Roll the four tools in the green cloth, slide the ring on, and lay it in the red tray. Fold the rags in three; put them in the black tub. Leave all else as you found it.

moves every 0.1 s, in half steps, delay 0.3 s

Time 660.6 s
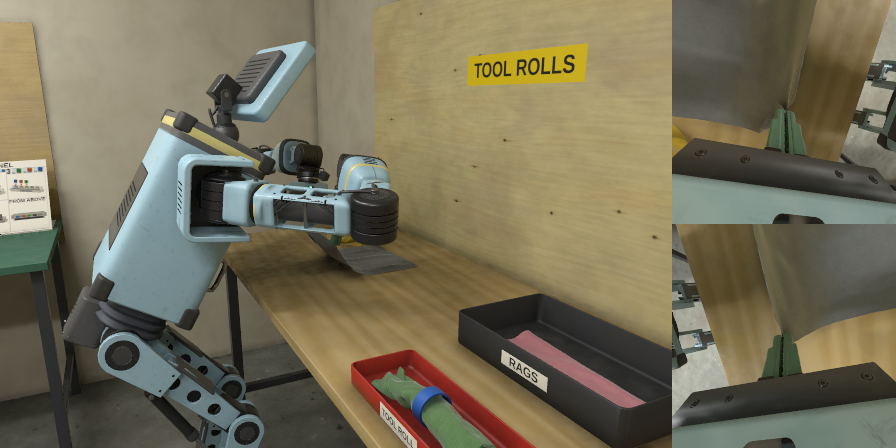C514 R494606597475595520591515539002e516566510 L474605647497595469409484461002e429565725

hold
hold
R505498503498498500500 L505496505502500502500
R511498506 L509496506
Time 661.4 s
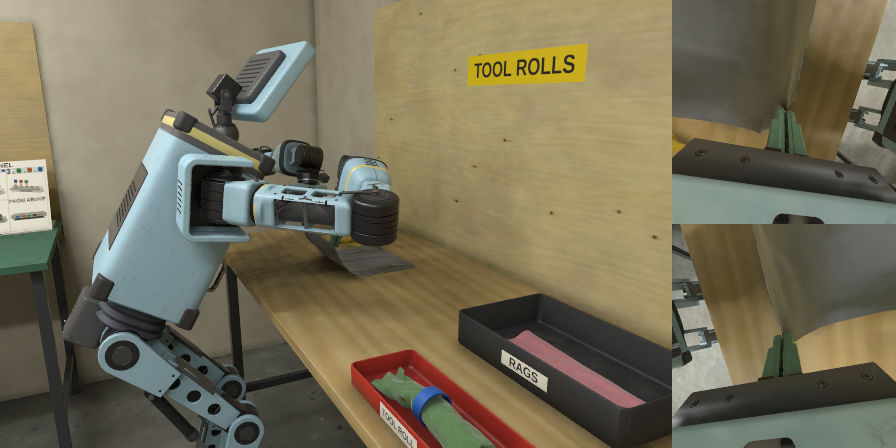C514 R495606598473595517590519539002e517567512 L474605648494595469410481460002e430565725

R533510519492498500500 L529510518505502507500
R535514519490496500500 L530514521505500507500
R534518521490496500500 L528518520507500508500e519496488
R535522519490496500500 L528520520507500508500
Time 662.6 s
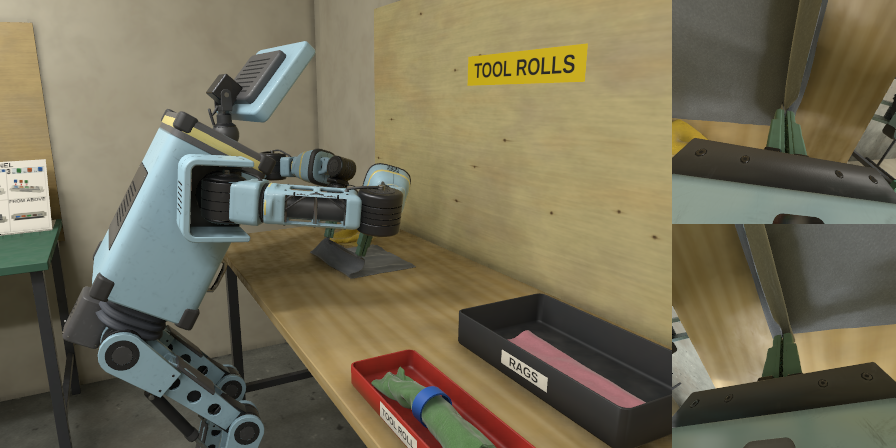C514 R513618609469595496586530541002e520569535 L491617658478595479414471459002e442568716

R519530508492496500500 L516528511505502507500
R517526508492496500500 L512526511505502505500
R513520505494498499500 L509520508505502505500
R509516504495498497500 L507516508505502503500
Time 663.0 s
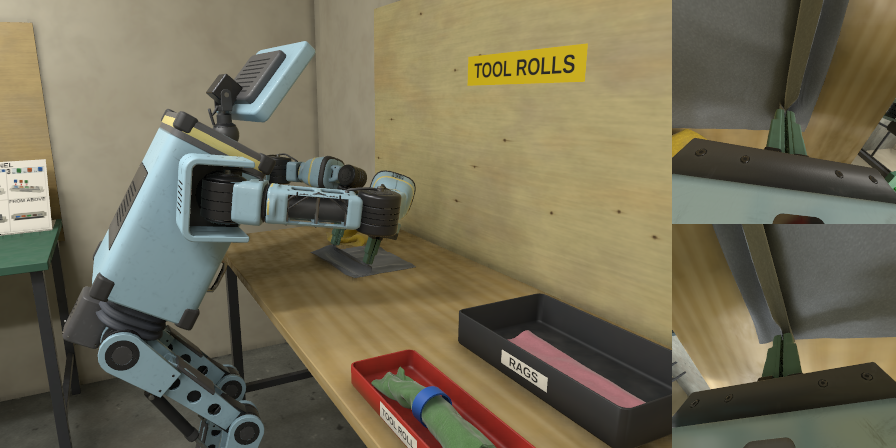C514 R518625612468594489585533541002e520571542 L495624661472594482415466459002e446571712

hold
hold
hold
R500500500500500500500 L500500500500500500500
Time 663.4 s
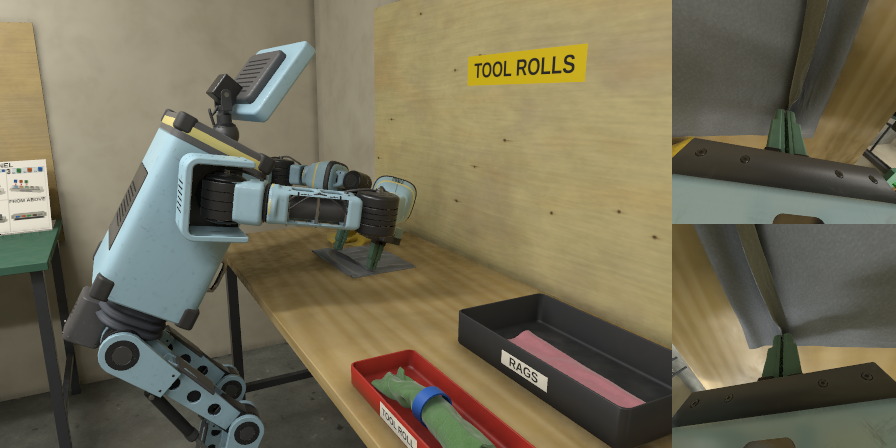C514 R519628613469594485584534542002e519573546 L497626662470594485416466458002e448572710

hold
hold
hold
R500500500500500500500 L500500500
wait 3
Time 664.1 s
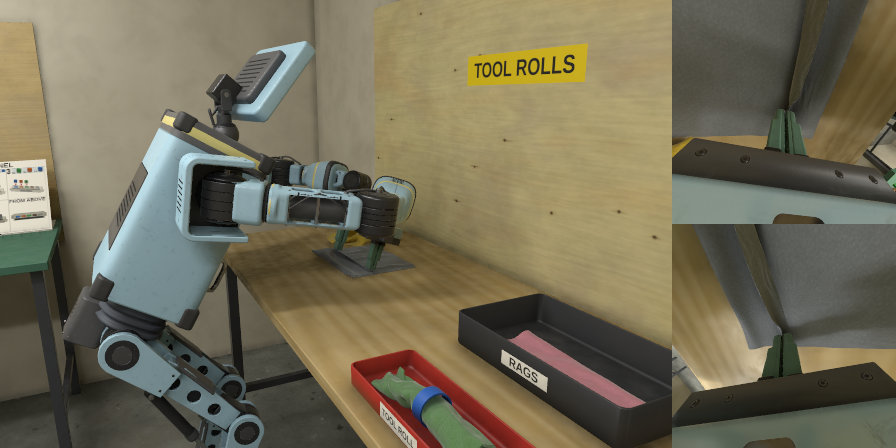C514 R519628613469594486584534541002e519573545 L496626661470594484416466458002e448572710

R504500501498500500510 L501502504500500500510
R506500499498498498520 L501504506502500500520
R504498499 L501502506
R502496500501500496504 L502496502503500496506
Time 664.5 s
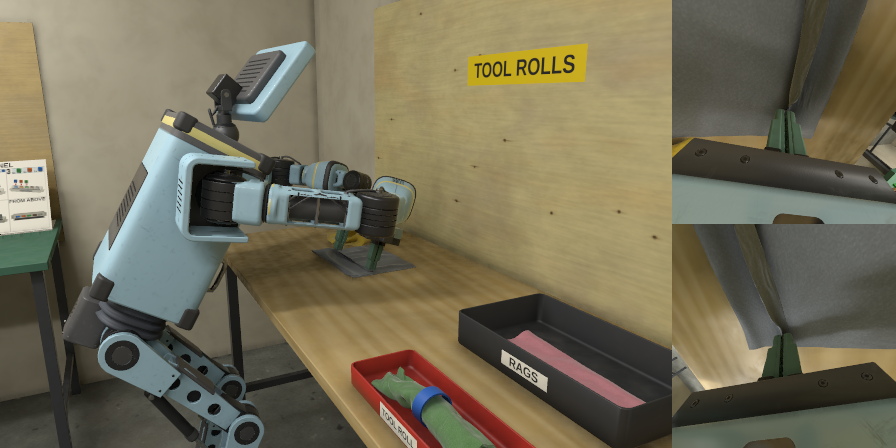C514 R519628613469594485585534541007e519573546 L496626661470594484416466458005e448572710

R504488501504502493500 L505486503504500493500
R508480502506504489503 L507478508504500489503
R510472502507508487500 L506470511507500487500
R514468501507510485500 L506466511510500484500
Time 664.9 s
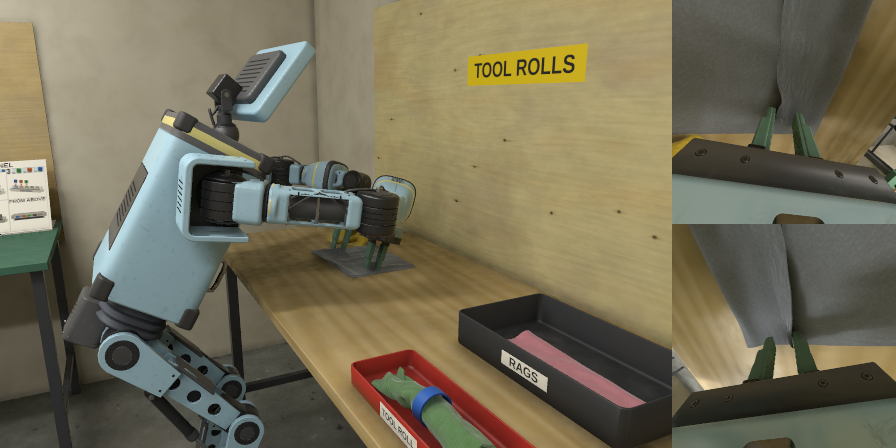C514 R520627613472595486586531542025e519572545 L497626662472595486415469458025e447571711

R516468503508510483500 L505468513510500482500
R518470504508512481500 L505470513508500481500
R519474506508514481500 L504476511508500483500
R515482505505514485500 L502482509507500487500
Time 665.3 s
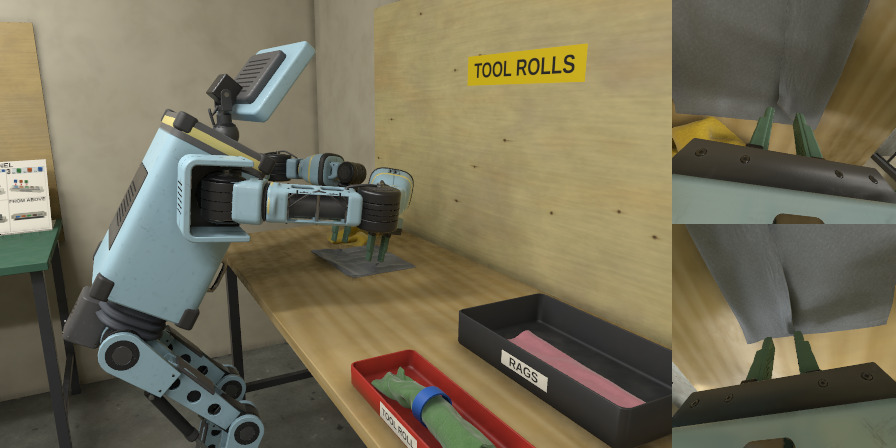C514 R523621613483598493591519537028e520568541 L498619665484598492412482456028e445567714

R509490504 L503490505504500493500
R504496501500502498500
R500500500
hold
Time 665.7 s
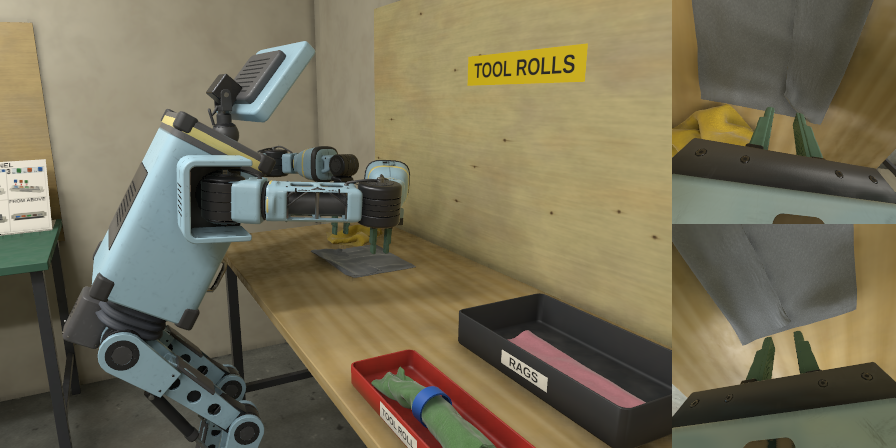C514 R526617614493600498595507530028e520565539 L499615667493600497411493455028e442564716

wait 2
R492502498501496496500 L491502496502500498500
R483504494503492495500 L481504492503500495500
R469506490503492495500e500496482 L469508490504500493500e483496515
R458508485503490495500 L460510486504498493500
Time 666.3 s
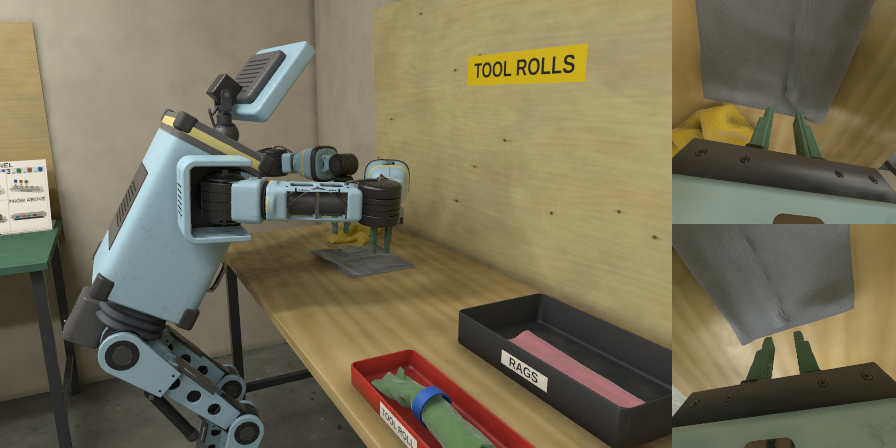C514 R526617614493600498595507530028e520565538 L499615667494600497411493455028e442564716

R452510484504490493500 L452512484503498495500
R448514483502490492500 L452516484503498495500
R454514484501490494500 L456518485503498495500
R460514488503492495500 L464518486503500495500
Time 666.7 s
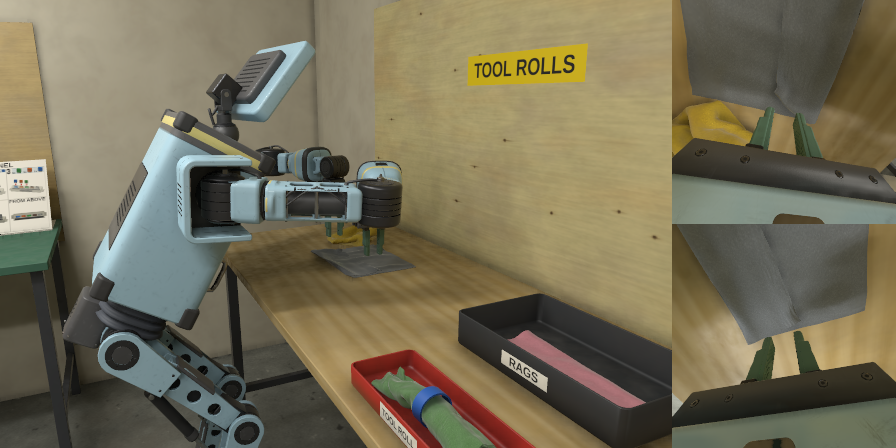C514 R519618612498600500593501537028e520565534 L491617664499600500411499455028e438564720

R469518492503494496500 L473520490501500494500
R475524495501494496500 L479524494501500496500
R480528496500494498500 L485528495
R486528497500496498500 L491528496502500498500
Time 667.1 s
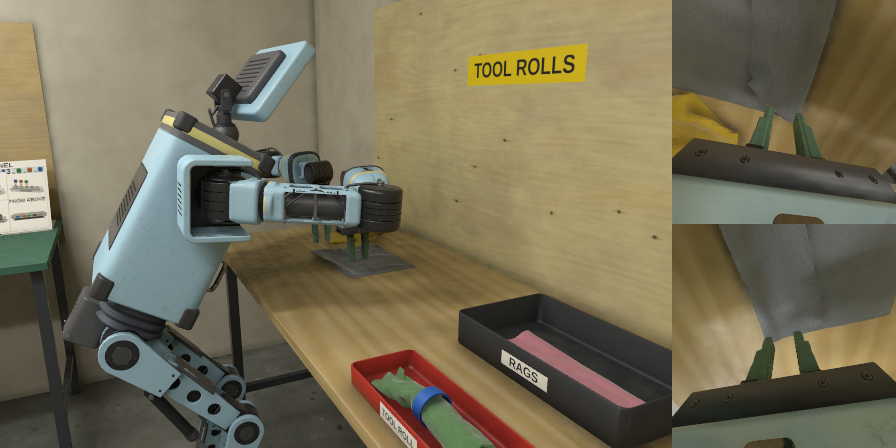C514 R509621609504600502590496543028e520567531 L483621661503600502411504454028e435567722

R494526499 L495524497
R496522499 L496520499
R500516500 L498514500
R500510500 L500510500
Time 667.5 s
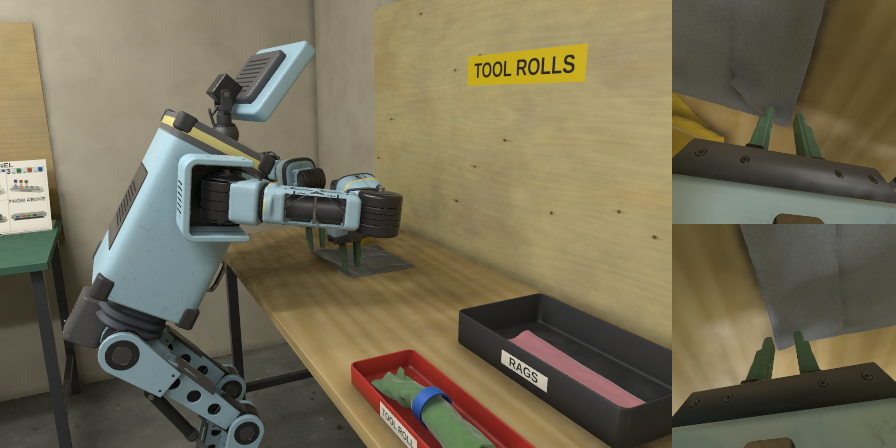C514 R506627608506600502589494546028e520571531 L480627660505600503411506454028e434570722

R500506500
L500502500
hold
hold
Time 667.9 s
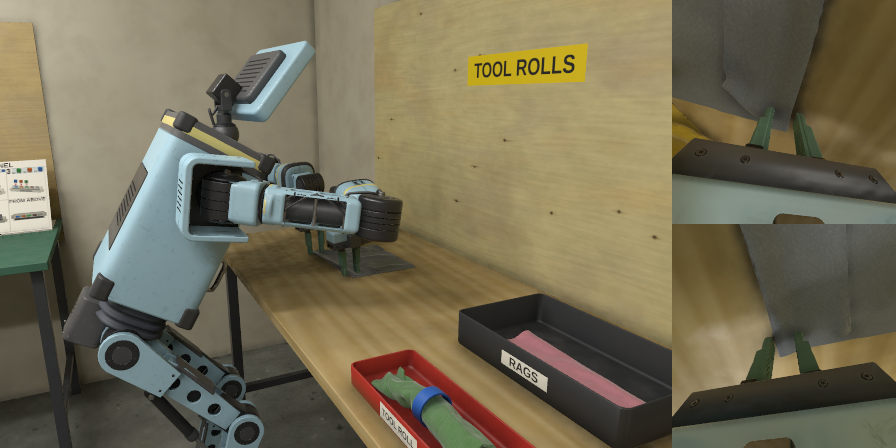C514 R505630608506600502589494546028e520572531 L479629660505600504411506454028e434571722

L500502500
R500504500 L500504500
R500506500 L500504500
R500506500 L500504500
R502506500500500500497 L502506500500500500497
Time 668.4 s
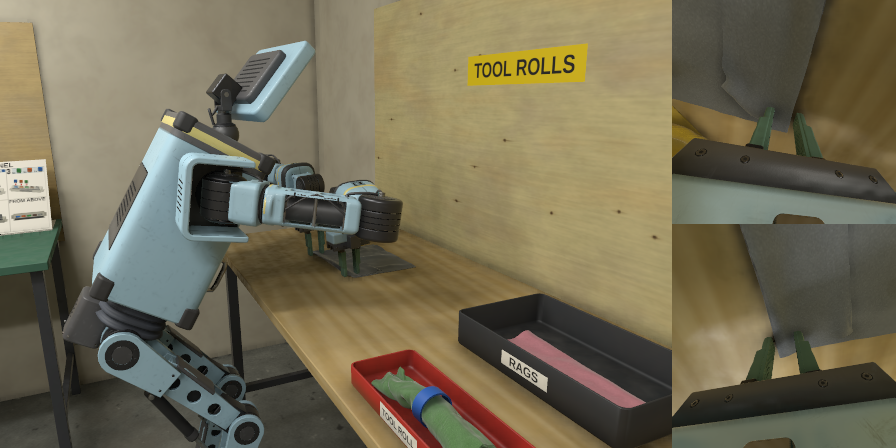C514 R505631608505600502589494546028e520572531 L479630660505600503411506454028e434572722

R502508500 L502506500
R502506500500500500495 L500506500498500500496
R504506501
R504506501500500500493 L502506502500500502493
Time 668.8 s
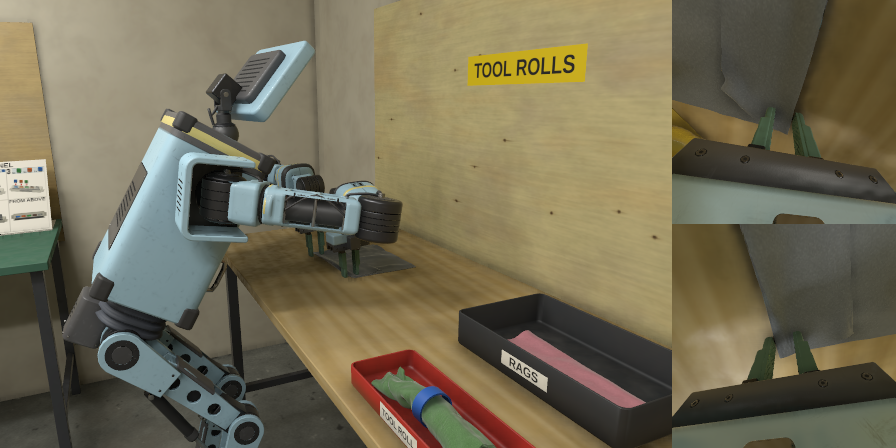C514 R505631608506600502589494546026e519573531 L480630660505600504411506454025e434572722

hold
R502506500500500500497 L502506502500500502497
R504506501 L502504502
R504506501500500502496 L502504502500500500497
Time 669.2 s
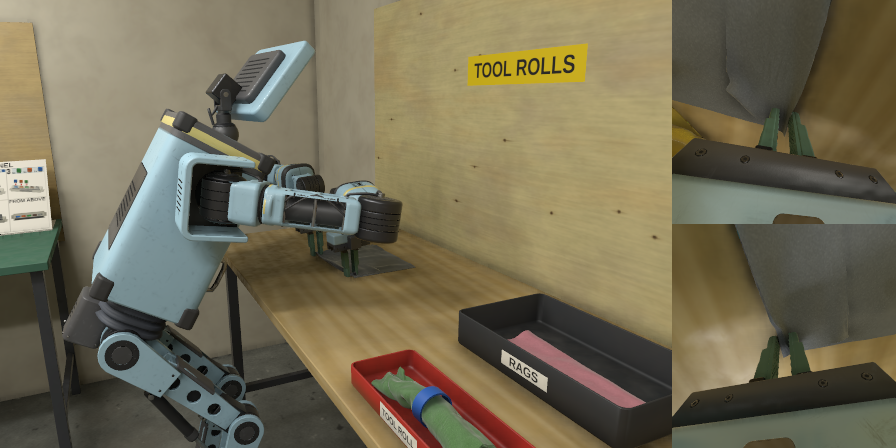C514 R506631608506600502589494546015e520573532 L480630660505600503411506454015e434572722

hold
R502506500500500500495 L504506503500500500495
R504506501 L504506503500500502495
R504506501 L504504503
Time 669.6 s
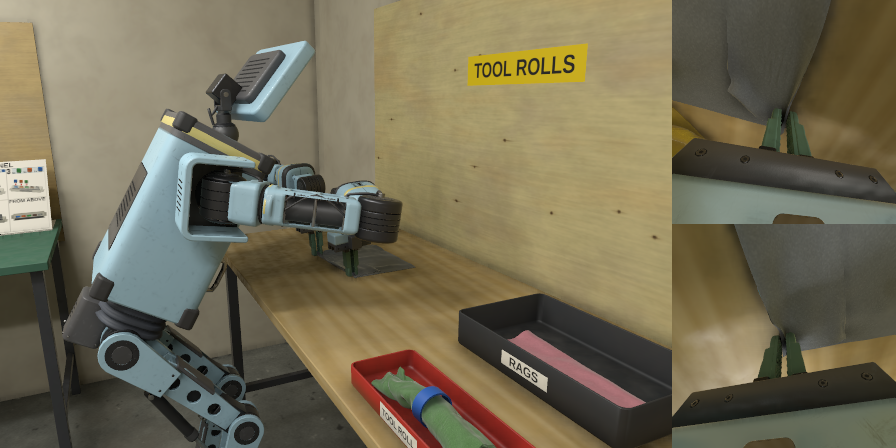C514 R506631608506600503589494546009e520573532 L480630660506600503411507454010e434572722

L504504503
R504506501 L504504503
R504506501500500502490 L504506503
hold
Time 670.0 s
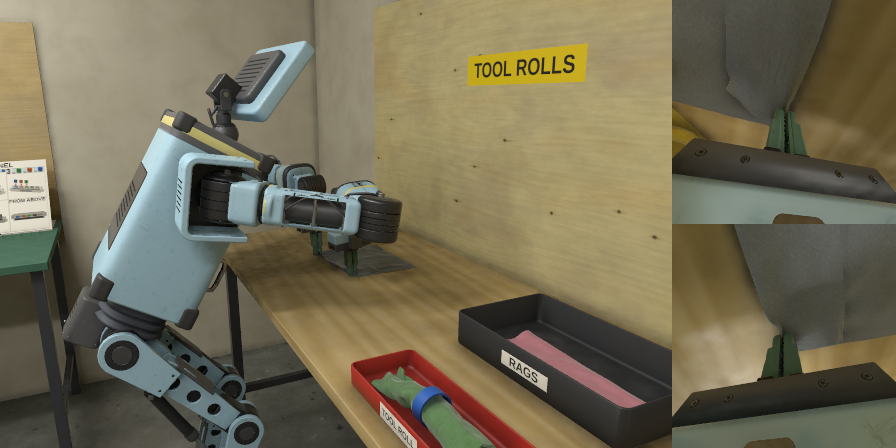C514 R507631609506600503589493546003e520573532 L481630661505600503411506454003e434572722

R502504500 L502504502
hold
hold
R500496500 L502494502498498500500
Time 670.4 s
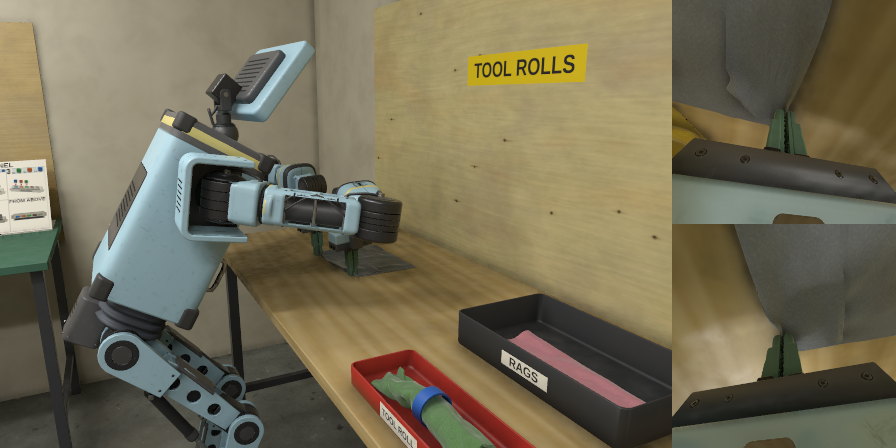C514 R507631609505600503589494546003e520573532 L481630661505600503411506454003e434572722

R502486500 L502484502
R506472501500498502500 L504472503
R507462504 L507462504500498502500
R513456507498500502500 L515456507499498504500
R518452510 L520452510
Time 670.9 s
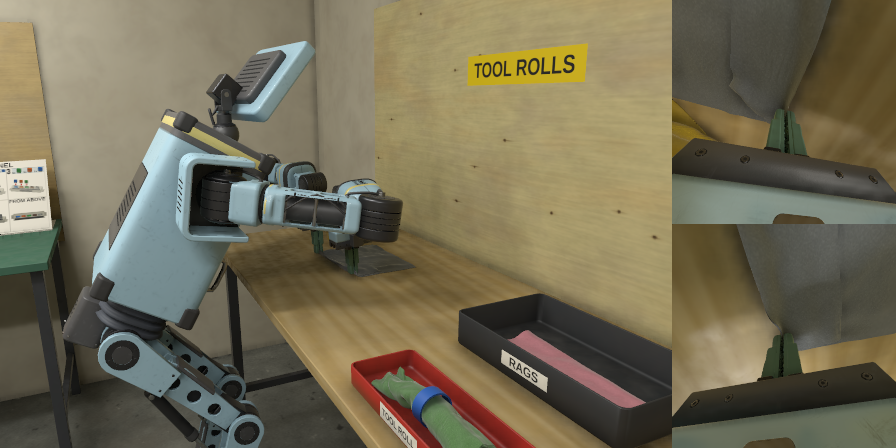C514 R507628609505600503588495546003e520571532 L481627661505600502412506454003e434570722

R526448512497500504500 L526450512499500504500
R532446515497500504500 L532446515497500504500
R538450516497500504500 L537450518497500504500
R541454519497500504500 L541454521499500504500
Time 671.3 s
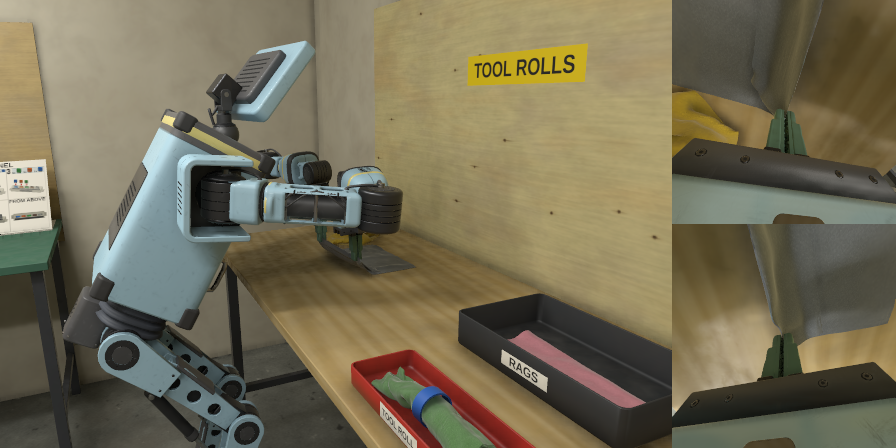C514 R511617611503600501588497547003e520566534 L486617663503600501412503453003e435566721

R543460521497500504500 L543460521499500504500
R545466520497500504500 L545464522499500504500e519476486
R545472520 L543472521499500504500e517480487
R545474520500500502500e499478526 L543476519497500504500e517484485
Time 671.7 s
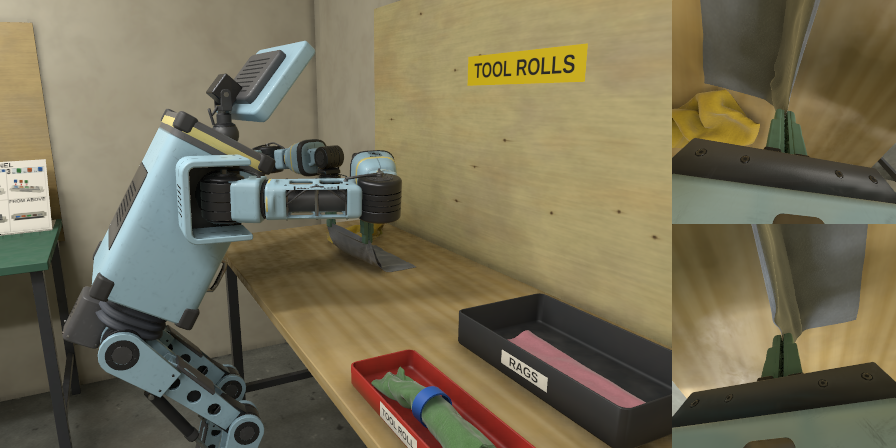C514 R520607615500600499588500547003e521561538 L494606667500600500412500453003e438561719

R539480518 L539482518
R535486518 L535486518
R526496514498500500500 L526496514
R519498508 L518500510
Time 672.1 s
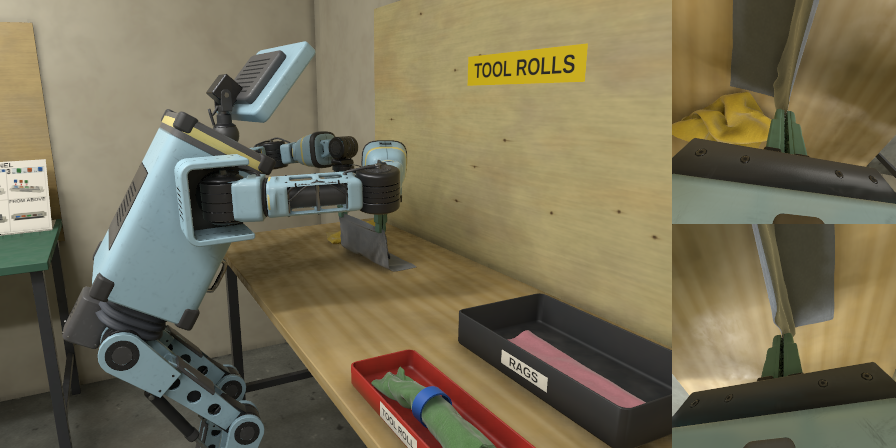C514 R529601619497600499588503547003e520557544 L503601671497600498412497453003e442557716

R509500504 L509500504
hold
hold
hold
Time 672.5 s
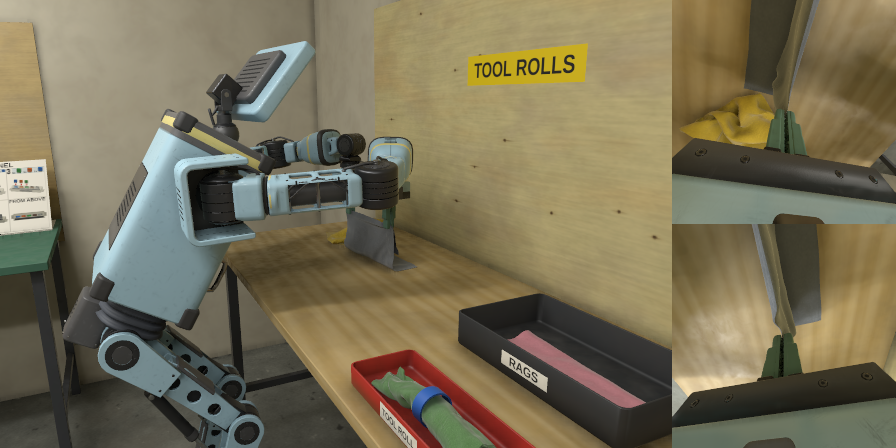C514 R533601621498600498588503547003e520557547 L508600673497600498412497453003e444557714

hold
hold
hold
hold
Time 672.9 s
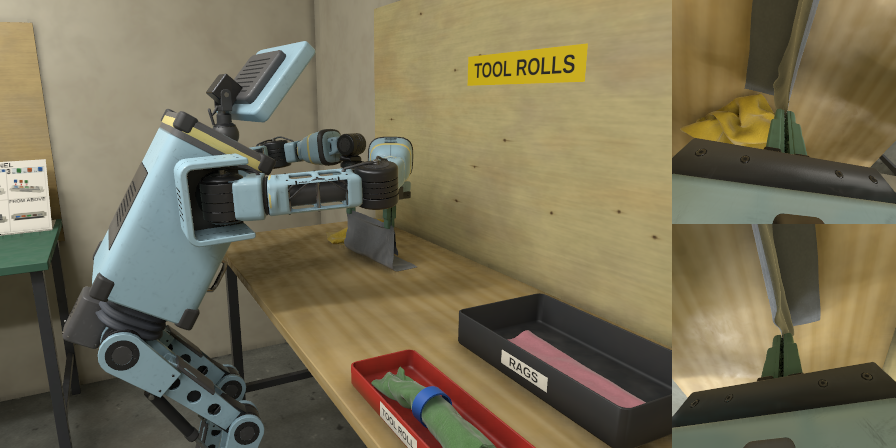C514 R533601621498600498588503547003e520557547 L508600673498600498412497453003e444557714

hold
hold
R487502493 L487502495
R472504486502500498500 L472504488502500498500
R457506479503500496500 L457506481503500496500
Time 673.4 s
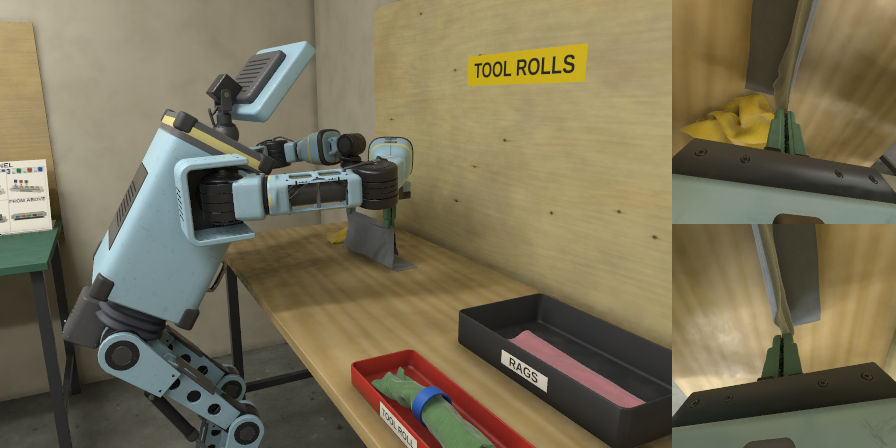C514 R533601621498600498588503547003e520557547 L507600673498600498412497453003e444557714

R450510475503500496500 L450508475503500495500
R448516477503500496500 L450516475503500495500
R452522478503500496500e502506472 L453522478503500495500
R455530478503500495500 L453530478503500496500e483508513
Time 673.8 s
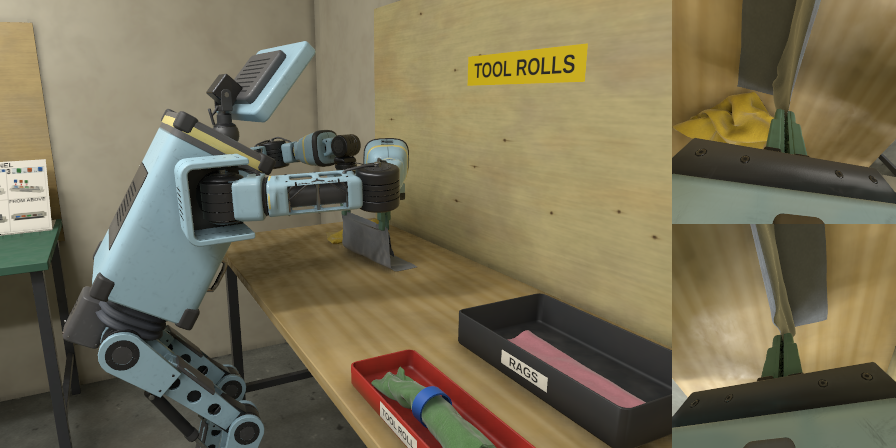C514 R527602618500600500588500547003e520558541 L501601670500600499412499453003e440558718

R457536479503500495500 L455536480503500495500e483510511
R459540479504500493500 L459540481504500493500e483514511
R463544482504500491500 L463544482504500491500
R468544485504500491500 L468542485504500491500
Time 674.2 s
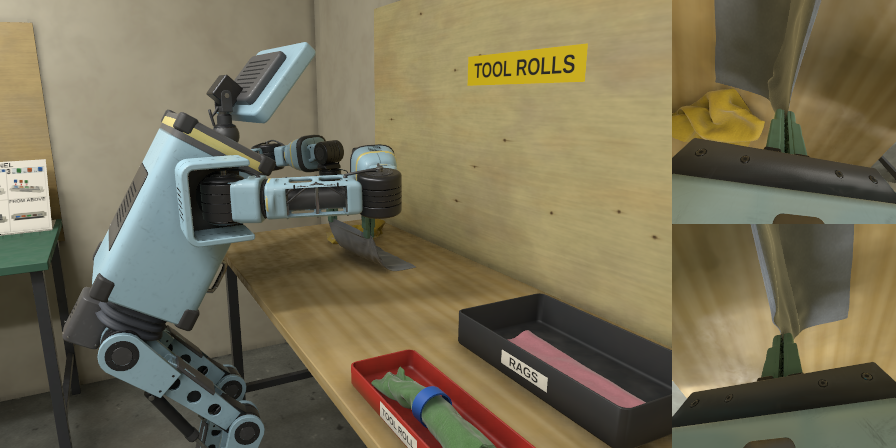C514 R515608613505600503588495547003e521560535 L489607665505600503412505453003e436560721

R470544488506500491500 L472542486504500491500
R476542489506500491500 L476542489506500491500
R482540490506500491500 L480540490506500491500
R485538493504500493500 L485538493504500493500
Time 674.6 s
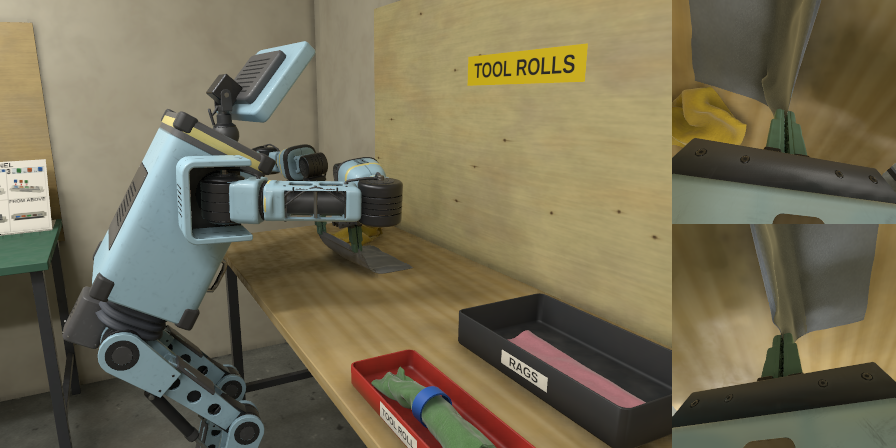C514 R508618609512599506588487546003e520565531 L482617661512599506413513453003e434565723

R489534496504500493500 L489534496504500493500
R493528496504500493500 L493528496503500495500
R495520497503500496510 L495522497501500496507
R496512497500500498507 L496512497
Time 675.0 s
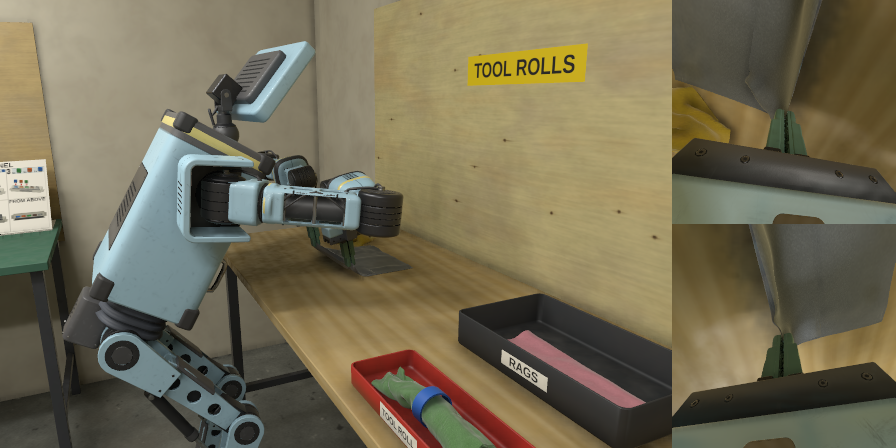C514 R505625608517598509587481546003e520570529 L479624660517598509414519454003e433570723

R500504500498500502510 L498504500500500500517
R500500500497500504500 L498500500499500504500
R500496500497500505514 L500498500497500505521
R500486500496500507500 L502484500496500507500
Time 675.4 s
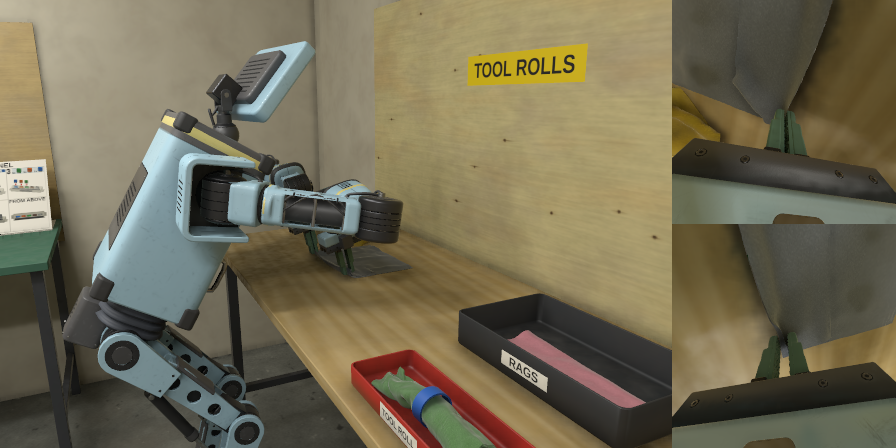C514 R504629607520597510586478546009e519572529 L478628659520598510414522454003e433572723

R502472500496500511504 L502470502496500511504
R504464501493500513500 L504464501493502513500
R504466503494500511500 L504466501494500511500e502478502
R500480502496500507500 L502480502496500507500e502482500
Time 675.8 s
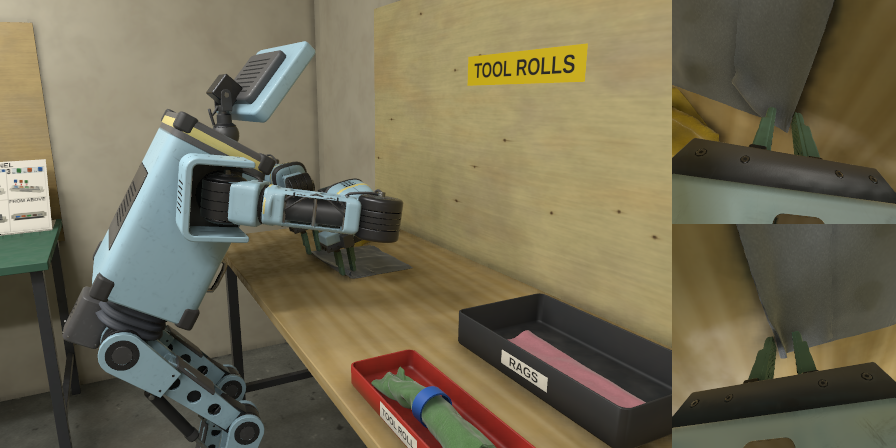C514 R504626607513599507587485546028e520570530 L478625659514599507413515453028e433570723

R500492500
hold
hold
R505500503500508502500 L505500503498494502500
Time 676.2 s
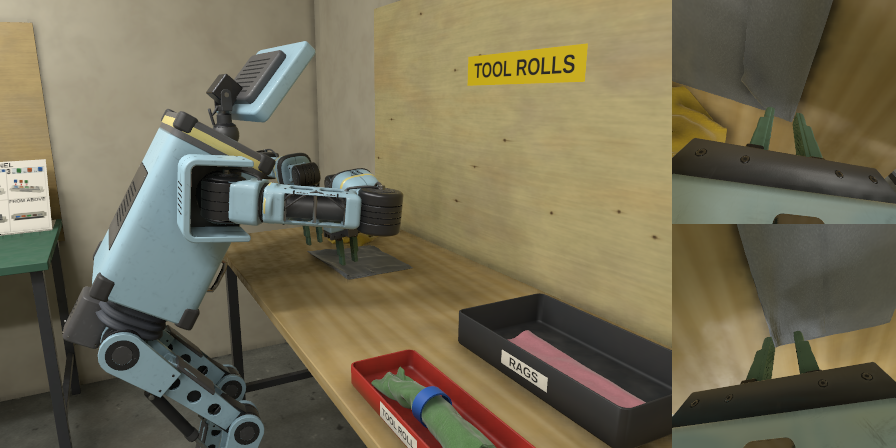C514 R504621608508600504588491547028e520568531 L478620660508600504412509453028e433567723

R513500505497516504500 L515498507497488504500
R524498511497522504500 L526496514497484504500
R534496515499524504500 L537496518497482504500
R543496519499526504500 L548494524497480504500
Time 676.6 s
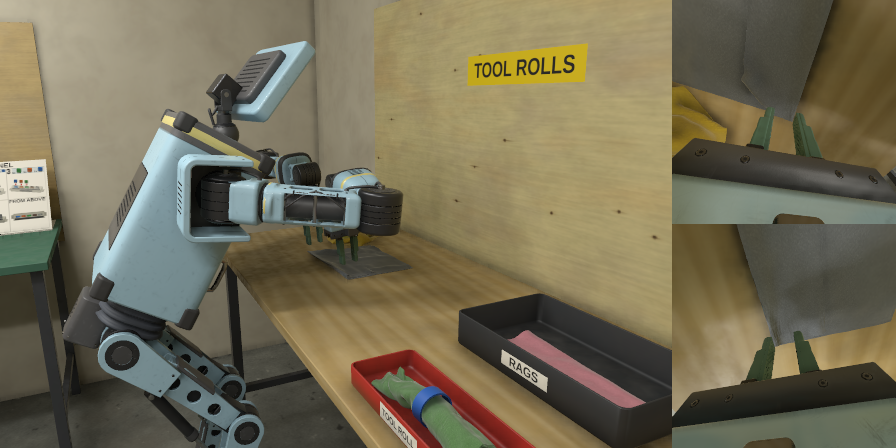C514 R505621608507600504590492543028e520568531 L479620660507600503413508451028e434567723

R551496521499528506503e501494515 L554492525497478504503
R554494524499530506500e501488523 L559492529497476504500
R558494524499530504500 L563494531497476504500
R558496526500530502500 L563494531499476504500
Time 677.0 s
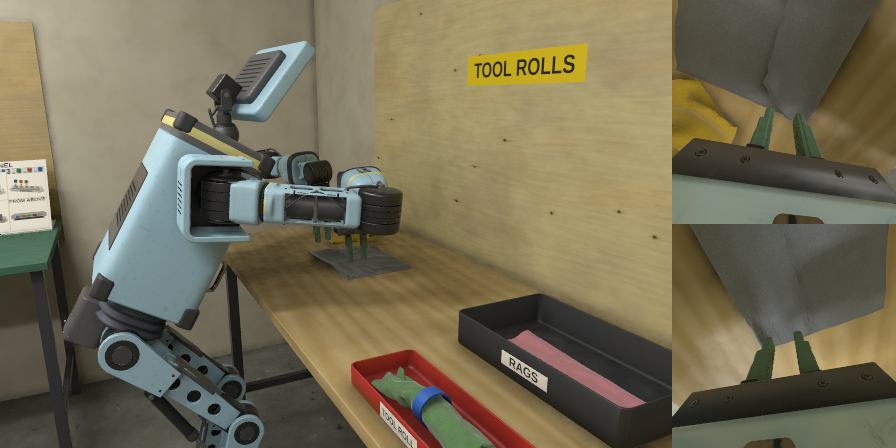C514 R513621611504600501597496526029e520568534 L488619664504600502421504439029e436566721

R558496524500530502500 L561494531500476502500
R552496523500528502500 L555496528500476500500e522494482
R549498520500528502500 L550500527500476500500e520492484
R547504520500528500500 L548506524500478500500
